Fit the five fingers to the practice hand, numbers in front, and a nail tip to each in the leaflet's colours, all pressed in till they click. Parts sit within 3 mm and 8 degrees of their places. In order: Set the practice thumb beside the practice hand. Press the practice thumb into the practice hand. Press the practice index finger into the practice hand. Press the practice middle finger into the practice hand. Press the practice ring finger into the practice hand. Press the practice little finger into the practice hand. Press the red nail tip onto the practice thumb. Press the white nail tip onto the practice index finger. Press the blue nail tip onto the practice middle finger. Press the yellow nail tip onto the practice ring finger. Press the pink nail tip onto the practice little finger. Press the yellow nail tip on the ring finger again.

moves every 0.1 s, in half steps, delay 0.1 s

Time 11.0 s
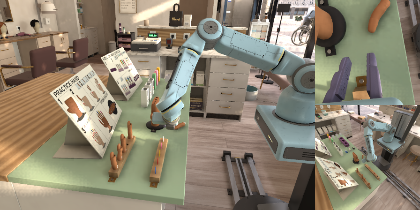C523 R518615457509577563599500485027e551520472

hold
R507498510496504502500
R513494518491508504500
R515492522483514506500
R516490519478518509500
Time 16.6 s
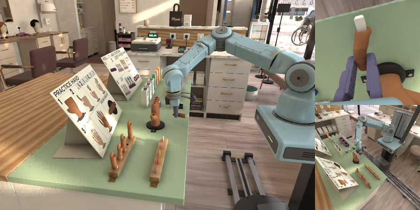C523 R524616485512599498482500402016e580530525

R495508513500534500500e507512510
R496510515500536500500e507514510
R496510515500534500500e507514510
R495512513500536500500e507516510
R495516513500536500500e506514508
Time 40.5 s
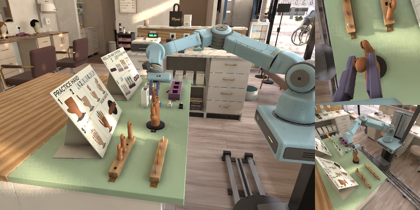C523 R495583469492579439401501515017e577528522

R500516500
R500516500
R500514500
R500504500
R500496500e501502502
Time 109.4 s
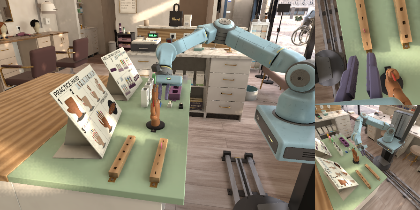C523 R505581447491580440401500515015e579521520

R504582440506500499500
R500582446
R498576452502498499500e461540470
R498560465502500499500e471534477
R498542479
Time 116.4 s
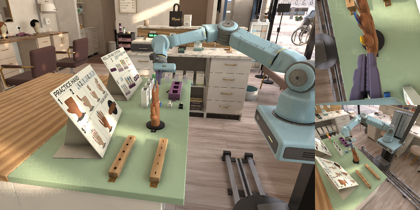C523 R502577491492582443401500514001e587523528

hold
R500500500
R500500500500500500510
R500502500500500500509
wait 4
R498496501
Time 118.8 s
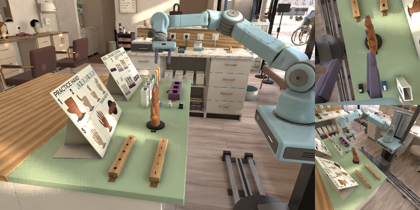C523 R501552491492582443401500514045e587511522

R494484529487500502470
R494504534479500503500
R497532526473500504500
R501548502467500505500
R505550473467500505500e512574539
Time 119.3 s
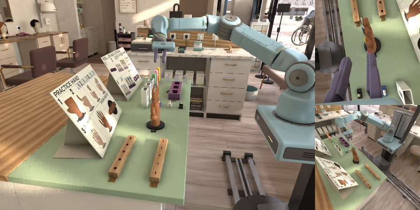C523 R500554497489570429401500515015e587522528

R504544462475500503500
R502534468486500503500
R501518479
hold
R500500500
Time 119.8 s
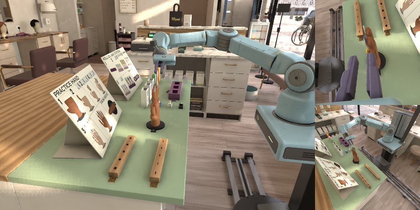C523 R501563490488557419401500515015e589532532

hold
R499502498
R497512490
R497524481
R497532475
R497532475
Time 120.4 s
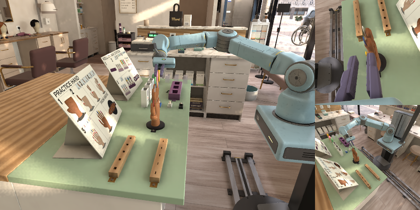C523 R500567487488558419401500515015e588533532

R499524480
R503514487
R504506496
R504502498
hold
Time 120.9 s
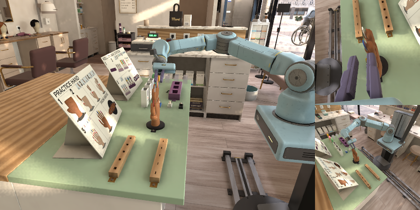C523 R500571483488558419401500515015e588535532

hold
R500500500499500498485
hold
R500500500500500500500
hold
hold
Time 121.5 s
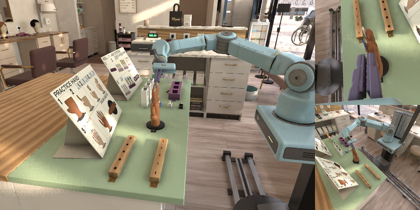C523 R501571483488557419401500515001e588535533

hold
hold
hold
R500504500e502512504
R500508500e499512503
R498510501
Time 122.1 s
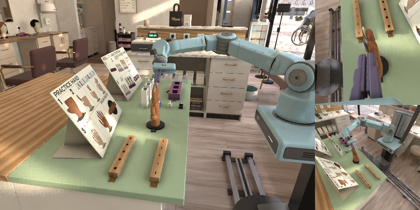C523 R501572483488557419401500515001e588536533

R498512501
hold
hold
R500504500
R500498500
hold
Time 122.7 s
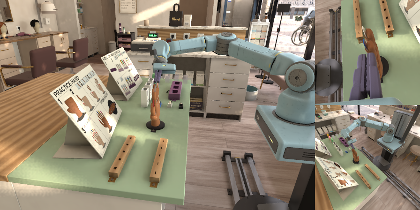C523 R501572483488557419401500515001e588537533

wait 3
R499496503
hold
hold
R501498502
R501500502500500500510
R501500502500500500509
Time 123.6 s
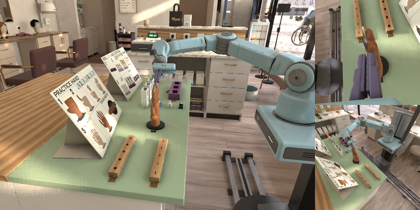C523 R501572483488557419401500515001e588536533

hold
hold
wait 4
R500502500
hold
hold
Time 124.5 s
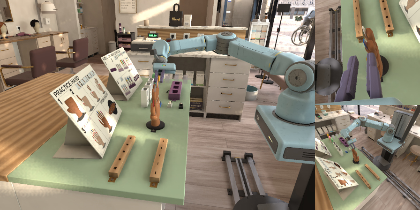C523 R501572483488557419401500515015e588536533

hold
R497496499
R496490500
R496480500
R498470501
R500456500
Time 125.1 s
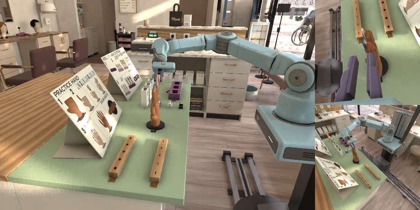C523 R500570483488557419401500515015e587535532

R500444500500500500530e504472494
R500436500e503470492
R498432501e501466488
R500438500
R500450500
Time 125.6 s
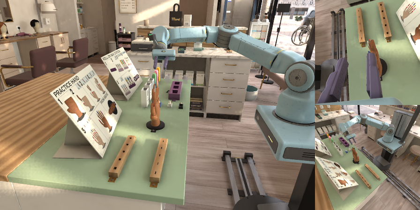C523 R500554483488557419401500515039e588526530

R500470500
hold
hold
hold
hold
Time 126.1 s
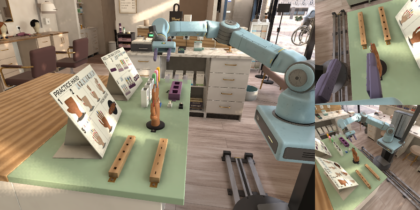C523 R500547483488557419401500515045e588522528

hold
hold
hold
hold
hold
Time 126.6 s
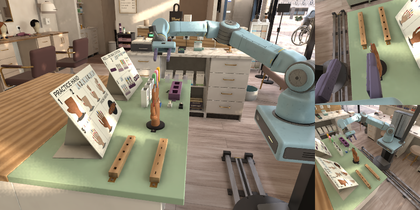C523 R500547483488557419401500515045e588523528

done
